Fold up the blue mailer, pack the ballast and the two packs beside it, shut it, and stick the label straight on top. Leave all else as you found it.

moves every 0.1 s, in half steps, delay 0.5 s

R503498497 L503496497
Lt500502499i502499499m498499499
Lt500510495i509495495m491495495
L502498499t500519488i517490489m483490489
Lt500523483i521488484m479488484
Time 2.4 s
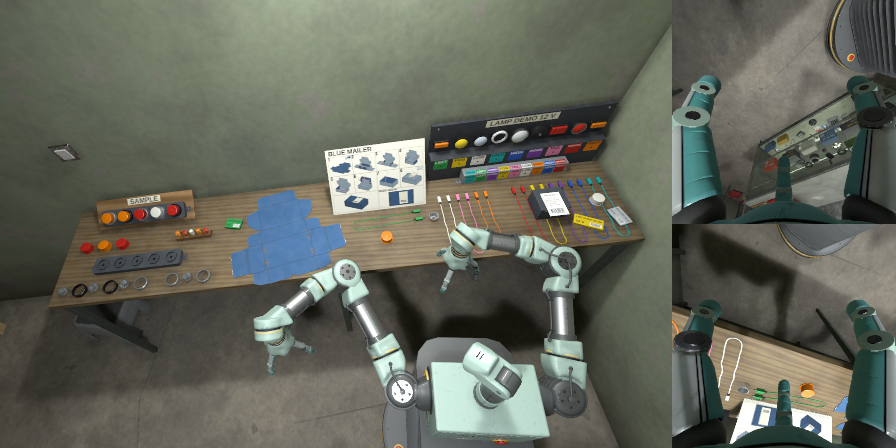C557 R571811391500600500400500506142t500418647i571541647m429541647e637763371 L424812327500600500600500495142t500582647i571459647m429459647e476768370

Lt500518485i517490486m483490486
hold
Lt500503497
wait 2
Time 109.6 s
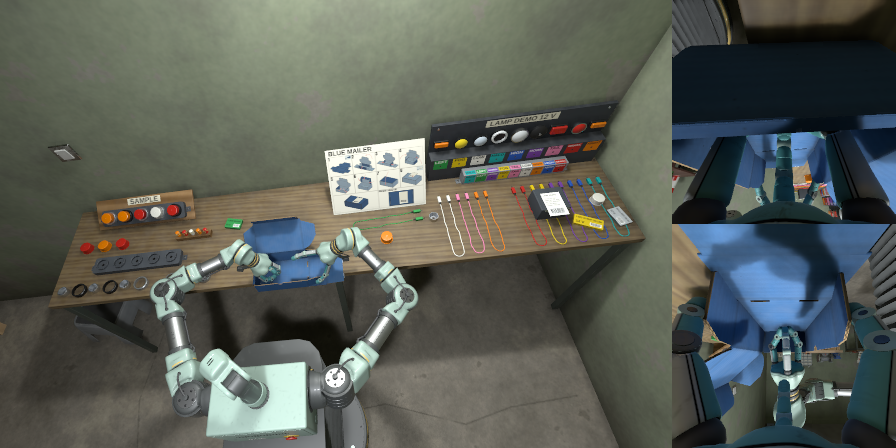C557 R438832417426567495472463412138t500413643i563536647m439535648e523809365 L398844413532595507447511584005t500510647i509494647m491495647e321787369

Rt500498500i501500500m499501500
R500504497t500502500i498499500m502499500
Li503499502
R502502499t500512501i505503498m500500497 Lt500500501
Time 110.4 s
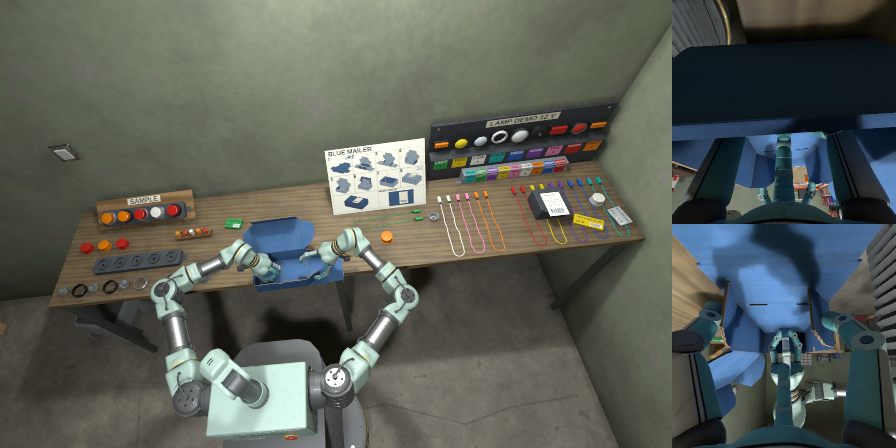C557 R439833417426567495472462412104t500423646i548528650m459524650e524810365 L398844413532595507447511584004t500510646i509495646m491495647e321787369

Rt500499500i500501500m498501500
R500500497t500501500i499500499m501499501
R502502499t500501500i501501500m501500500
Rt500501500i500499500m501499499 Li503497502
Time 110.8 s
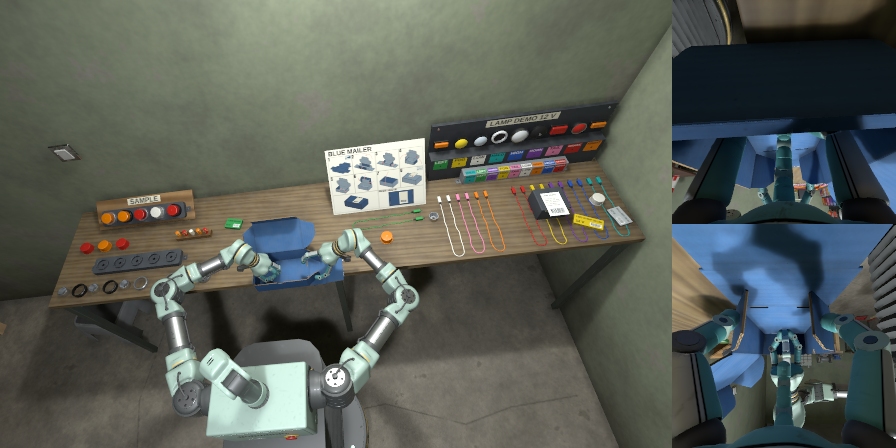C557 R439833417426567496472463411075t500444647i540523647m471516644e524810364 L398844413532595507447511584004t500510647i509496647m491495647e321787369

Ri501500500
R499500498
hold
R496500498
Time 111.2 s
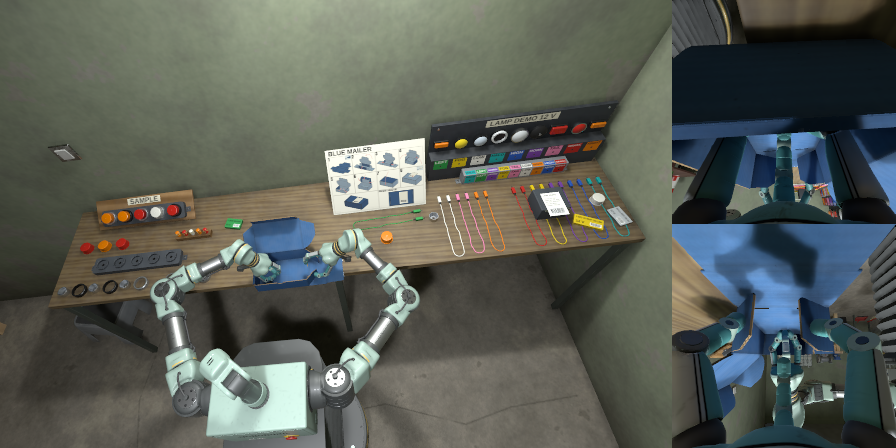C557 R440834417426567496472464411067t500445647i535521647m475514644e524810364 L398844413532595507447511584004t500510647i509496647m491495647e321787369

R482498497
R465496495
R452494495i500499501
R445494495t500501500
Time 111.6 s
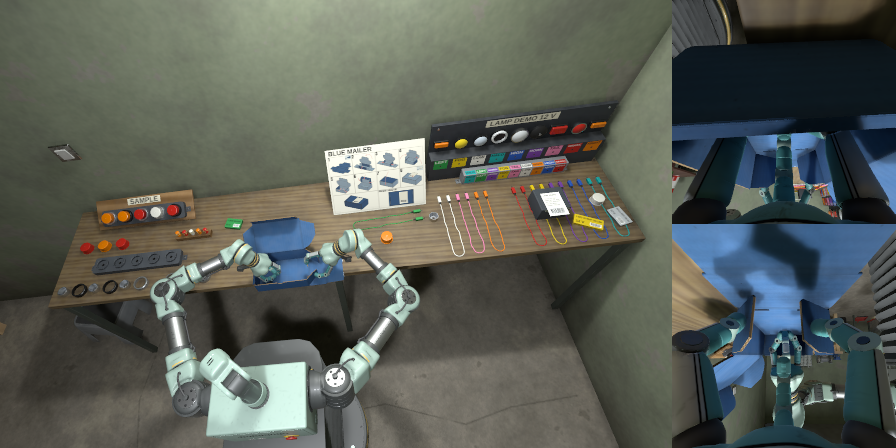C557 R440834417426567496472463411069t500445647i536522647m474514643e524810364 L398844413532595507447511584004t500510647i509495647m491495647e321787369

R444494494
R444494494t500502500i498500500
R444492494
R444492494i497501500 Lt500501500
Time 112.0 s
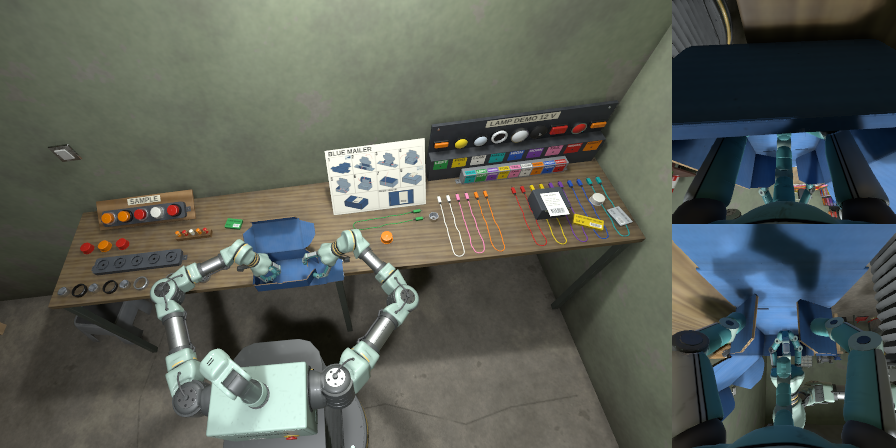C557 R436834417426567496472463411069t500444647i537521647m474514643e522811365 L398844413532595507447511584004t500510647i509495647m491495647e321787369

R444492494
R447492494t500503500 Li503497502
R459492494 Lt500501500
hold
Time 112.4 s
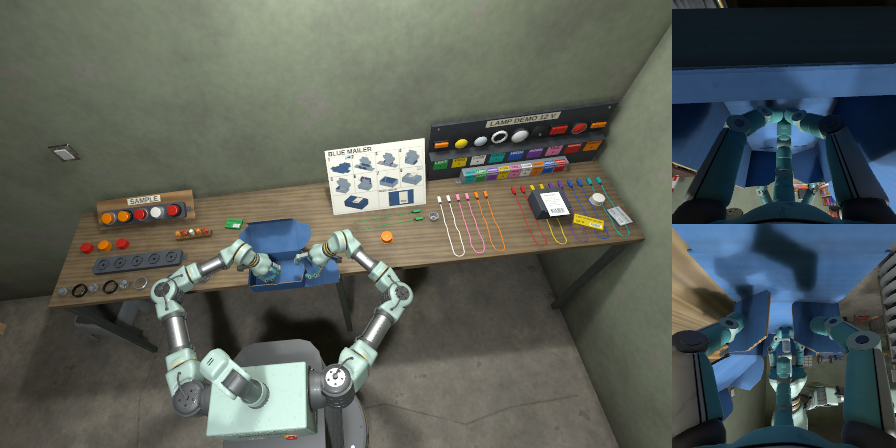C557 R428834416426567496472463411069t500444647i538520647m474514643e518811368 L398844413532595507447511584004t500510647i509495647m491495647e321787369

Ri497501499 Lt500500499
Ri496501499
hold
Lt500500501
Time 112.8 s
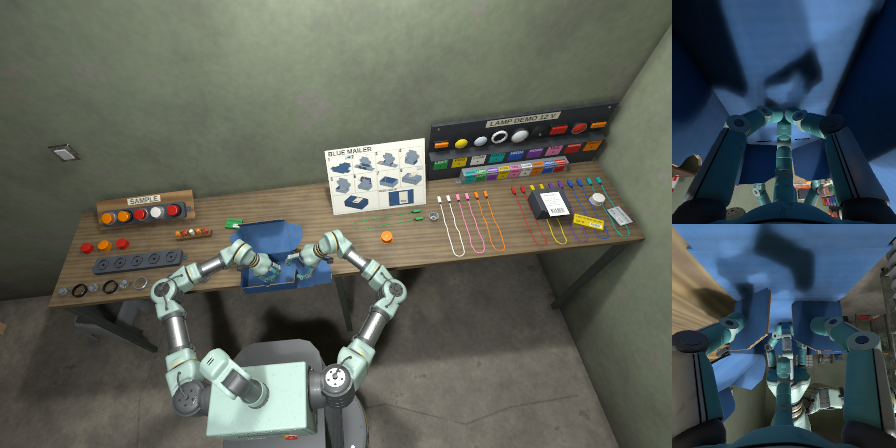C557 R420833416426567496472463411069t500445647i537521647m474514643e513812371 L398844413532595507447511584005t500510647i509495647m491495647e321787369

Ri498500500
hold
hold
R530496499t500504500i495497499m498502503
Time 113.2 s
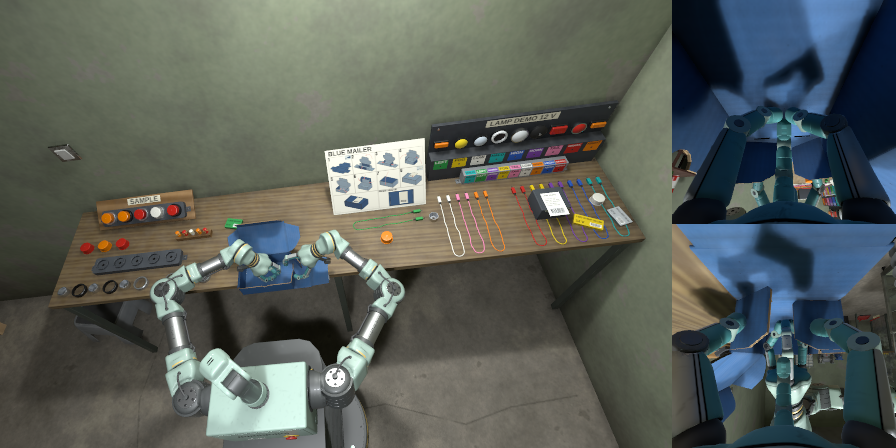C557 R419833415426567496472463411068t500445647i535521647m474514643e513812372 L398844413532595507447511584005t500510646i509494647m491495647e321787369

R564494500t500507500i492495498m502499502 Li503499502
R592486500i493495498
R598478498t500506499i494495498m505497499
R596470492t500507499i499499500m497502500 Li504499501
R591470486t500506500i509505502m487508502
R586482470
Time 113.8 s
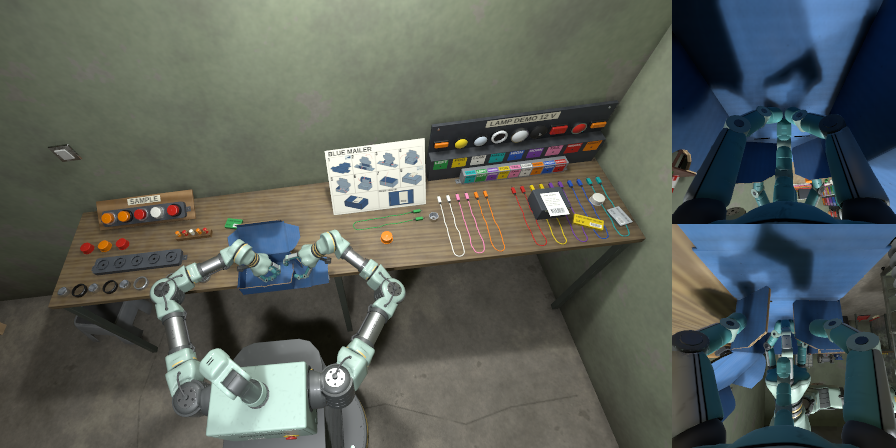C557 R423833416426567496472464411065t500448647i532519646m473515645e515811370 L398844414532595507447511584005t500510647i508494647m491495647e321787369

R571492464
R543500471
R519500485
hold
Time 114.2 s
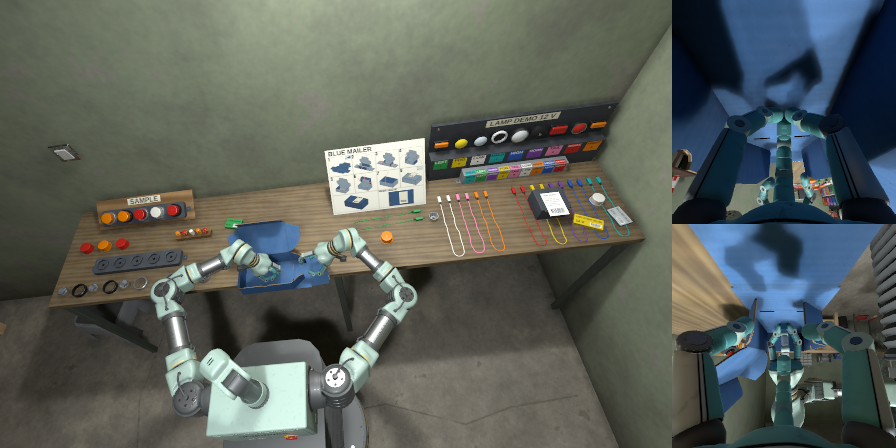C557 R439829415426567496472464411057t500456646i530517646m472516645e525808364 L398844413532595507447511584004t500510647i509494647m491495647e321787369

Li503500502
L499498498
hold
hold
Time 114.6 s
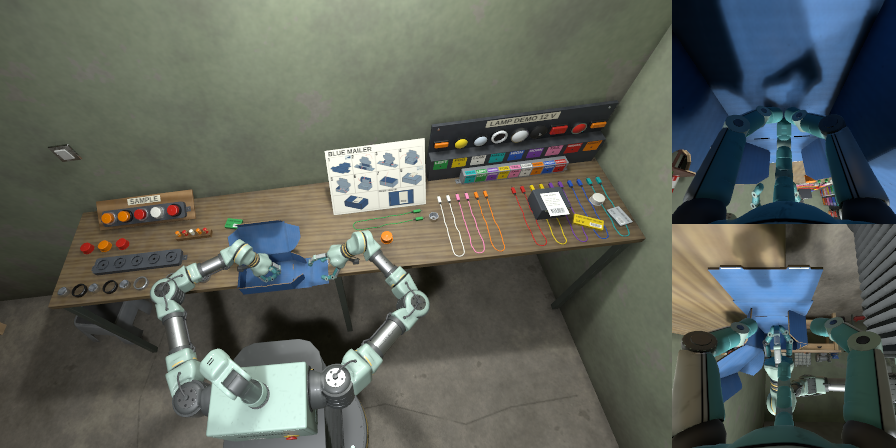C557 R448829411426567496472463411069t500458647i537521647m463521647e532808358 L398844413532595508447511584005t500510647i509495646m491495647e321787369

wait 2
R510508477524498498500t500502500i498499500m502499500 L497500497
R519520457546494496500t500504499i495497499m504497499 Li504499501
R523530443566492496500t500512497i485492496m515491496
R519530441570490495500t500504499i495497499m505497499
R513530443570488495500t500498501i503502501m498502501 L497500497
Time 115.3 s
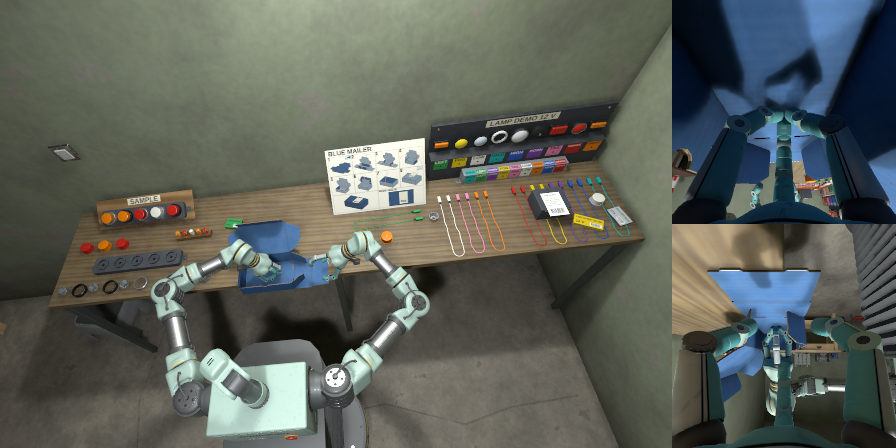C557 R448829411426567496472463411069t500458647i537521647m463521647e532808358 L398844413532595507447511584004t500510647i509495647m491495647e321787369

R511530447570488495500i507504502
R511532450570488495500
R512532452572488496500m498501500
R513532456572490496500 Li503499502
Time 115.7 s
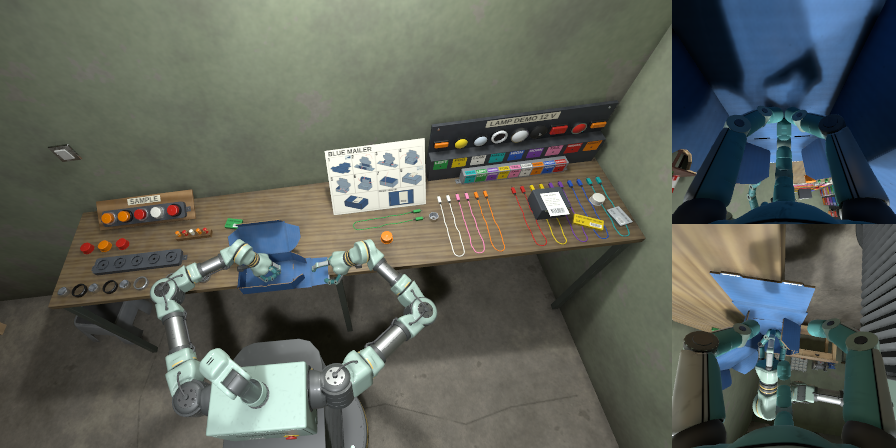C557 R451832405427567511474487404051t500465645i528516645m472516645e541810346 L398844413532595508448511584004t500510647i509495646m491495647e321787369

R513530459572490496500
R513528462573490495500
R511526463567488495500
R506516472549490497500
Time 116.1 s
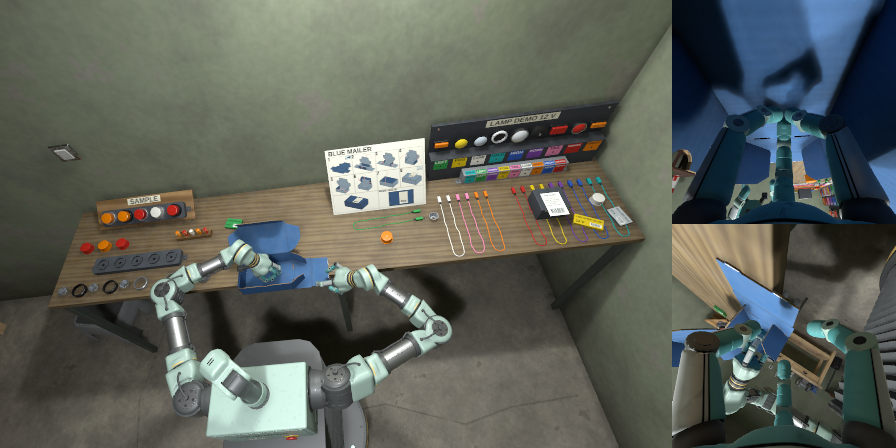C557 R454838398427561532481527406061t500461647i533519646m467520647e550812331 L398844413532595508448511584004t500510647i509495646m491495647e321787369

Lt500500499
R498500494510498500500
Li503498502
Lt500500501
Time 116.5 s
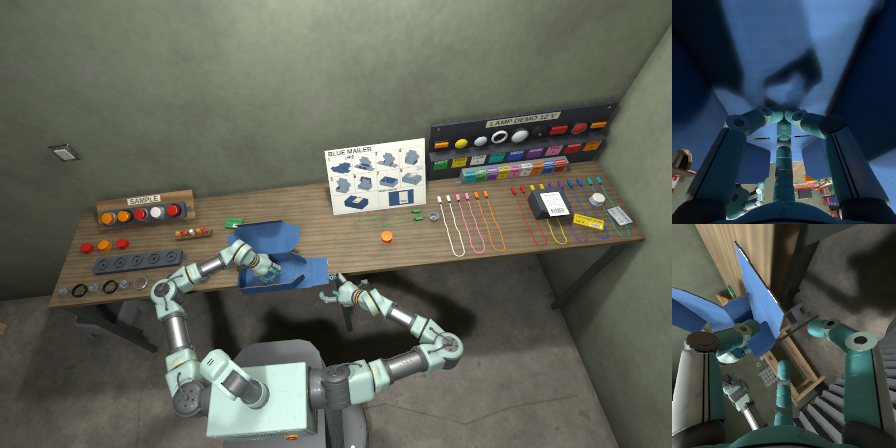C557 R457843392426545551487564424062t500461647i534520647m466520646e555810317 L398844413532595508448511584004t500510647i509495647m491495647e321787369

Lt500500501
hold
hold
R497498497
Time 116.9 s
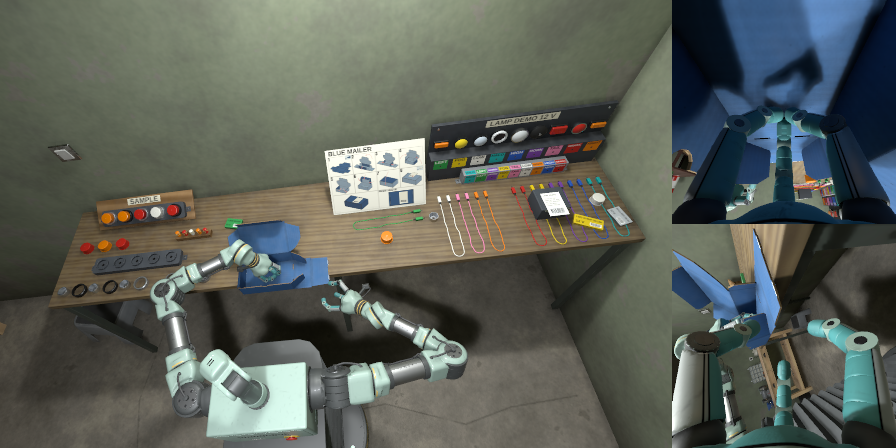C557 R457845389425537554490575435062t500461647i534520647m466520646e556810314 L398844413532595507447511584004t500510646i508495646m491495647e321787369

Li504499502
R496496495 Lt500501500
hold
R497496497 Li505499502
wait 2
R497474500486502501500t500496500i503502500m497502500 L485488497
R496452501468506502500i504502500m496502500 L468478495
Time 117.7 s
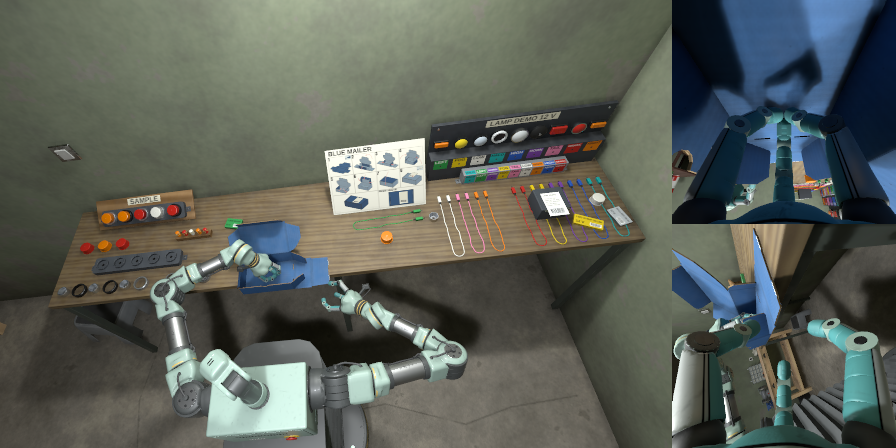C557 R457845389425537555490575435062t500461647i534520647m466520646e556810314 L398844413532595507447511584004t500510646i508495647m491495647e321787369

R494436502456506502500t500493500i506503500m494503500 L440476492
R491440502451506503500t500496500i503502500m496502500 L420484490i499500499
R489452506451506503500t500493500i506504500m494504500 L420498490i497501499
R490466510451506503500t500497500i504502500m496502500 L434508491i497501499
R492478519451506503500t500496500i505502500m496502500 L462518494
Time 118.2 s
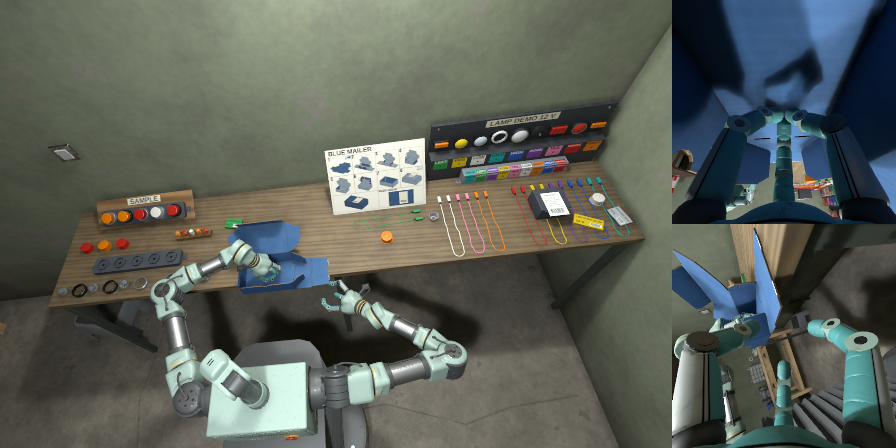C557 R457843390425539554489573432065t500459647i535520647m465520646e556809315 L397843413532595507448511584005t500510646i510495647m491495647e320786369

R494484528451506503500e471508569 L482524497i499500499
R493484536451506503500t500498500 L495528497
R494486543450506502500 L500528497
R492488547450506502500 L512526498t500501501
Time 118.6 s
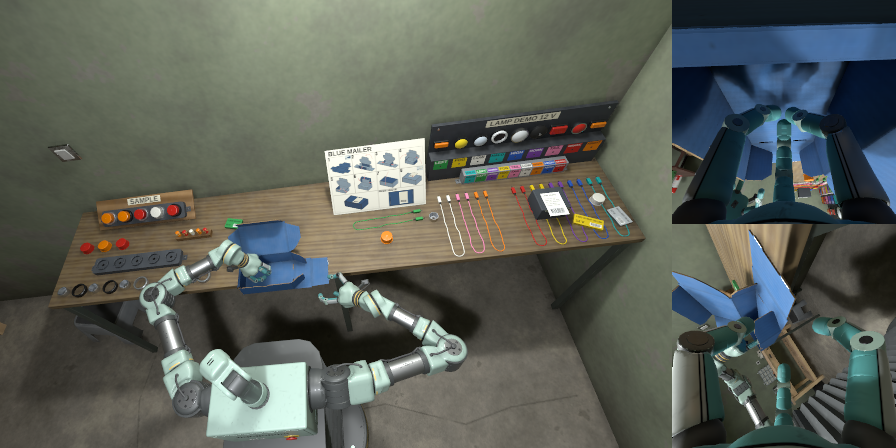C557 R456834390426551544485552416079t500452647i541524647m459524646e554807322 L386841412532594508447511584006t500510647i510495647m491495647e311786363

R490490552450506502500 L528526500
R488490556451506503500 L542524502i503501502
R491492559451506503500 L551524503t500502501i501502500m504502498
R490498562454508504500 L551524503t500499500i497504498m508504495
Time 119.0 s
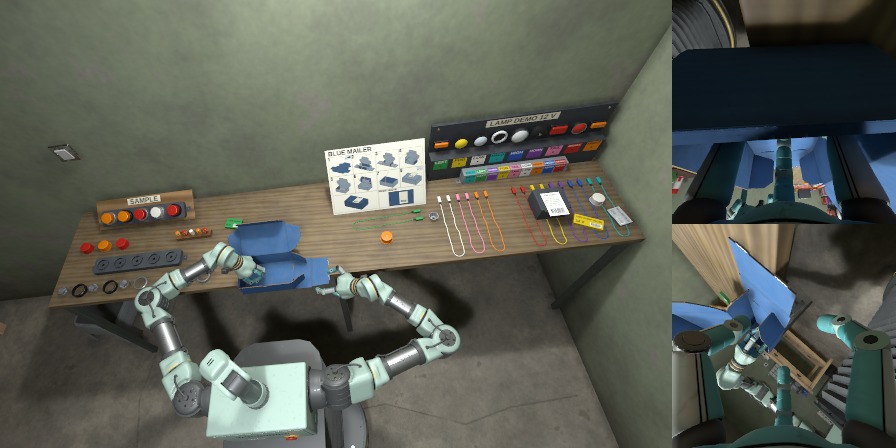C557 R455832395427561531481526405085t500450647i544525647m457525646e550809333 L382844412532594508448510585003t500509646i507495646m491495647e309788362

R486504562456506502500 L551522503t500498499i495505497m510506494
R480512567457506501500 L548522502t500497499i493506496m511506493
R476516566460506501500 L547520501t500495498i491508494m514508491
R482514548472504500500 L534520501t500494497i490509493m515509490
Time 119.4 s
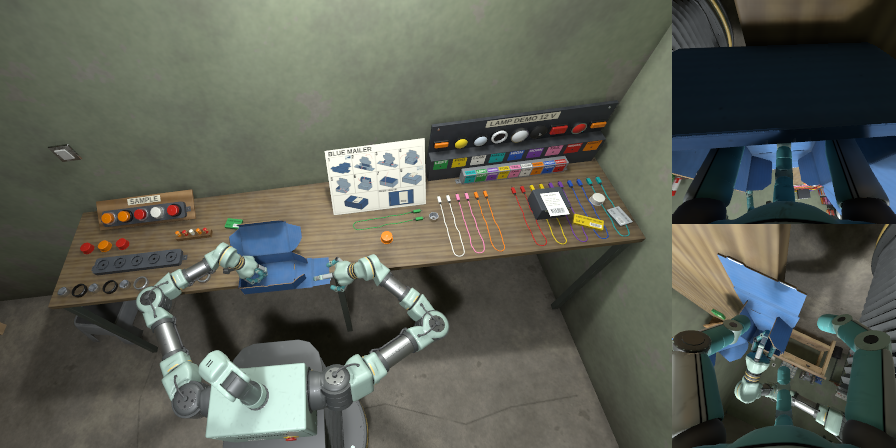C557 R454831403427566515478497402085t500450647i544525647m457525646e542810346 L386845413532594509447510584000t500506644i505495644m491495647e313788365

Lt500493497i489509492m516509489
Li488510492m516510489
Lt500492497i487511492m518510488
Li487511491
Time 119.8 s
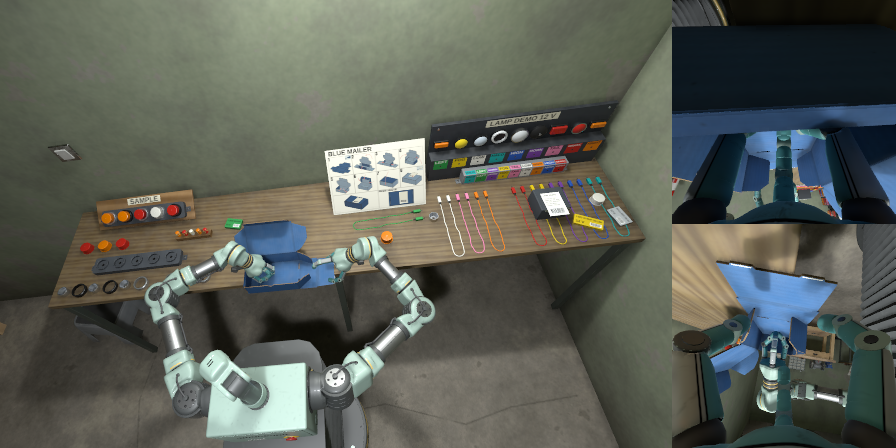C557 R451832413426567500475472407085t500450647i544525647m457525646e531809358 L393845414532594508447510584000t500505643i504495643m493496646e318788368

hold
Lt500493497i488510492m516510489
Lt500494498i489509493m515509490
R501500502 Lt500495498i490509494m514509491
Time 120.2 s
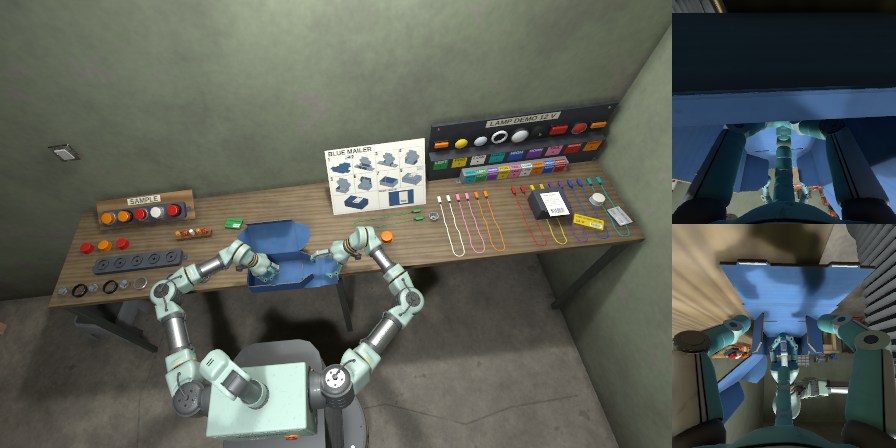C557 R450834418426567494474463411085t500450647i544525647m457525646e528809362 L396845415532594508447510584000t500504642i504495643m493496646e320788369

Li491508494m514508491
Lt500496498m513508491
Li492508495m513507492
Lt500497499
Lt500496499
Lt500495498i491508494m514508491
R494498499 L503508495
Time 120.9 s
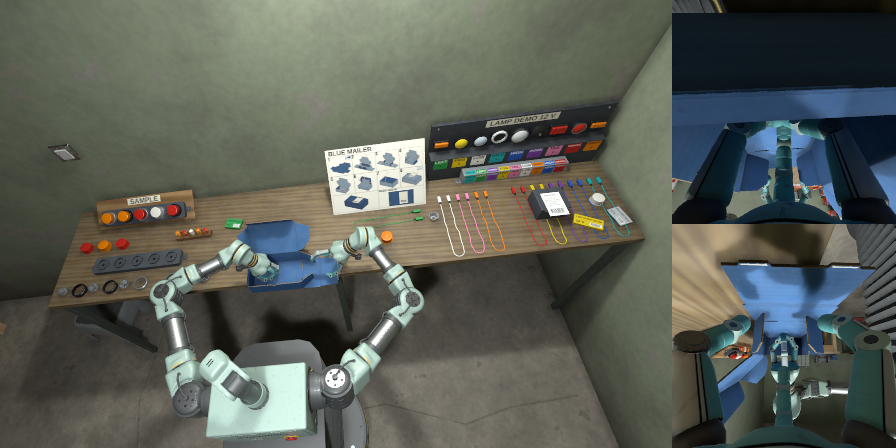C557 R450834418426567494474464411085t500450647i544525647m457525646e528809362 L396845415532594509447510584000t500504642i504495643m493496646e320788369

R488498497500502500500 L501490494
R481498495 L489478496
R475498492 L469478494
R474496490 L462486494t500494497i491507494m513507491
R473496488500502500500 L469502494t500495497m512506492
R477496490 L483512495t500496498i492506495m511506493
Li493506495
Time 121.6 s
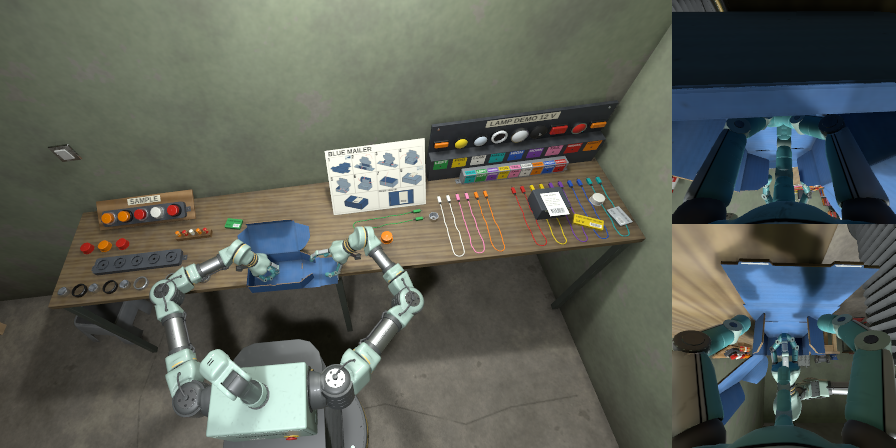C557 R449834418426567495473463411085t500450647i544525647m457525646e527809362 L396844414532595507448511584000t500506644i505495644m493496646e320787369

hold
hold
R484496493 L499514498t500499500i498503499m506503497
R468496489500502500500 L497528497t500502501i500501500m503501498
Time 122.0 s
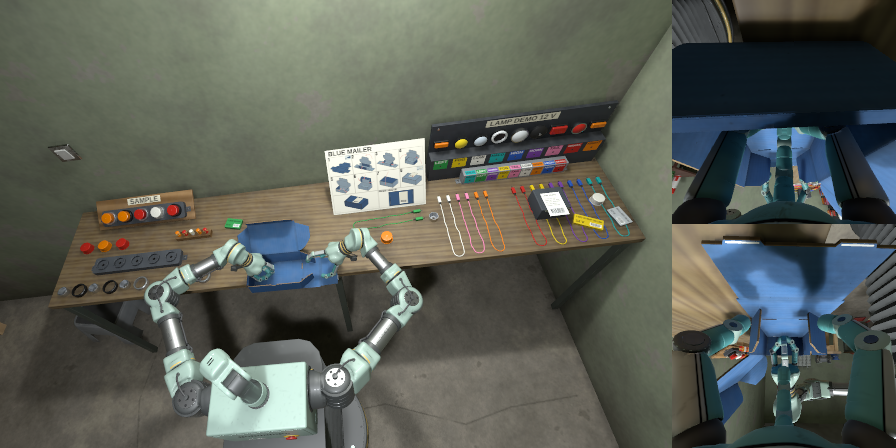C557 R444834417426567495472463411085t500450647i544525647m457525646e526810362 L391844414532594507448511584000t500506644i505496644m493497646e316787367

R456496489501502502500 L497530497i501501500m503501498
R453498492 L497530497t500499500i497504498m507504495
R452498498500500503500 Lt500496499i492507496m512507493
R452498498 Lt500491496i486510491m518510488
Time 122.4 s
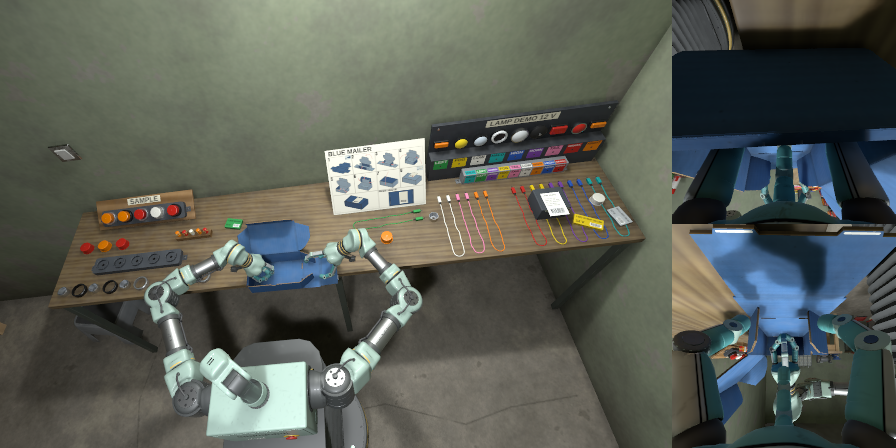C557 R444834417426567496472463411085t500450647i544525647m457525646e526810363 L391845414532595508448511584000t500506644i505495644m493497646e316788367

R452498498498500504500 Lt500490495i485512489m520512485
R451496496501500504500 Lt500491496i486512490m519511486
R451496496501500504500 Lm518511487
R451496496501500504500i499501500 Lt500492497i487512491
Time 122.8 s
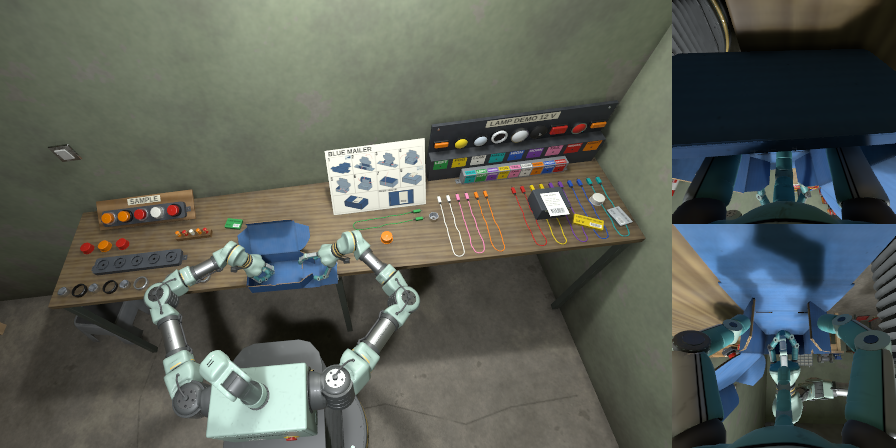C557 R436833415425566497472463411085t500449647i544525647m457525646e523811365 L391845414532594509448510585000t500505642i505494643m492496646e316789367

R451496496
R448496496498500504500 Lt500493497m518510488
R448496496 Li488511492m517510488
R448496496499498506500i497502500 Lt500494497i489511492m516510489
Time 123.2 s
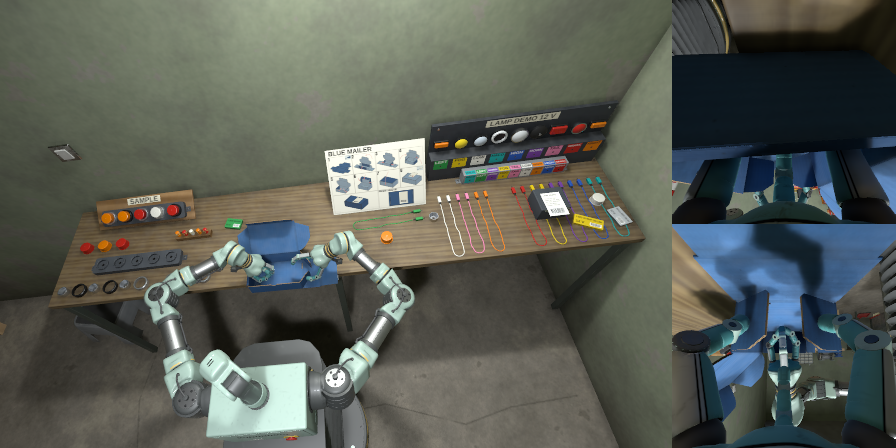C557 R429833415424565496472463411086t500449647i545524646m457525646e519813367 L391845414532594509448510585000t500504642i504494643m493496646e316789367

R449496497t500501500 Lm516509489
R452496498501500504500 Li489510493
R466496499i499502500
R480498498t500499500 Lt500493497i488511492m517510488
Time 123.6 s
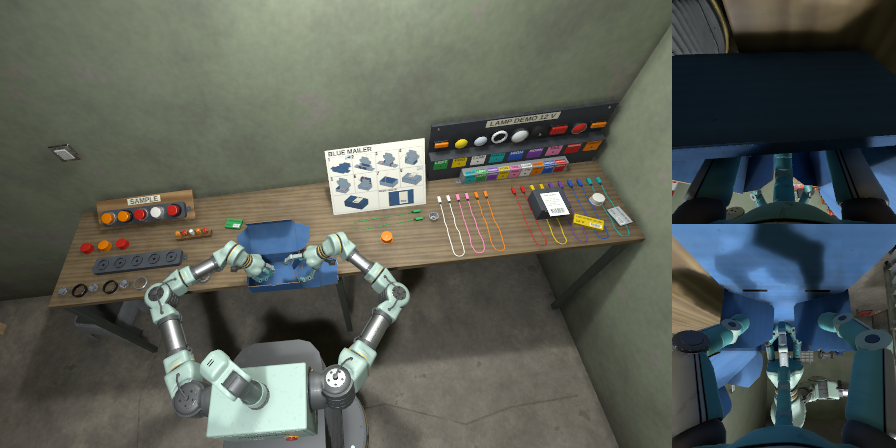C557 R421833414423564496473462412086t500449647i545524646m457525646e515814370 L391845414532594509448510585000t500504642i504494643m493496646e316789367

hold
hold
Ri500502500
Ri500502501
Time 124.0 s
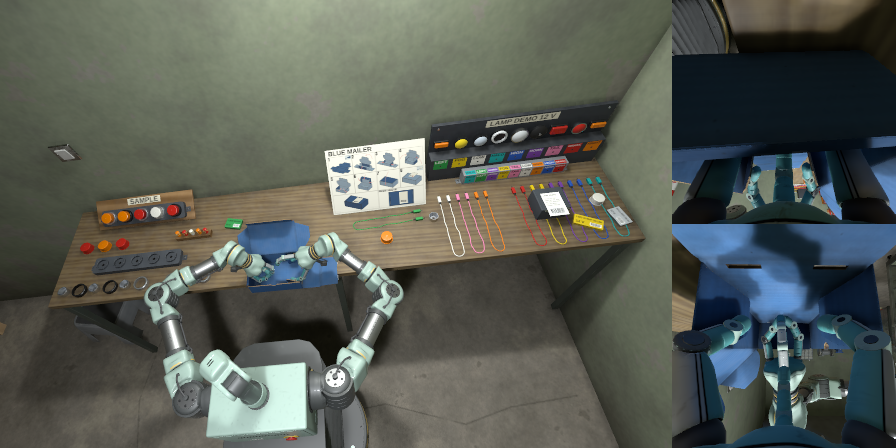C557 R413832414422562496474461411084t500450646i543525646m457525646e510815372 L391845414532594509448510585000t500504642i504494643m493496646e316789367

Rt500498500
hold
Ri501501500
Ri501500500
Rt500498501
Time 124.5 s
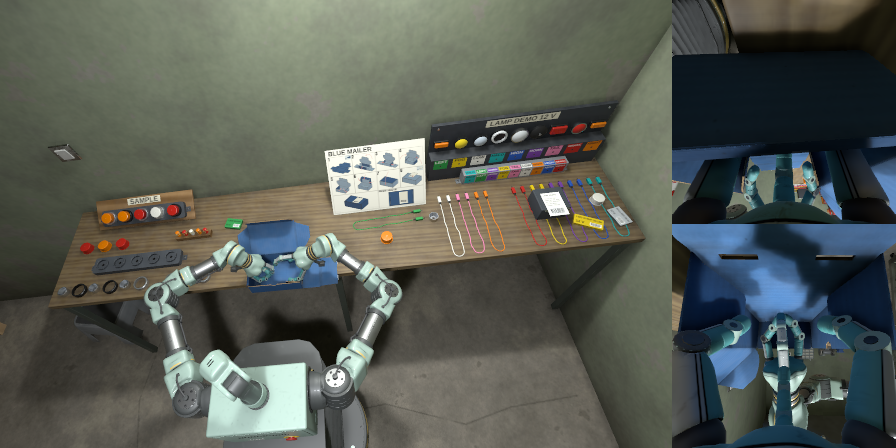C557 R413832414421562496474461412084t500450646i543526646m457525646e510815372 L391845414532594509448510585000t500504642i504494643m493496646e316789367

hold
hold
Rt500499500i501500499
R502498499t500502499i498498499m503498500
R528498500t500504499
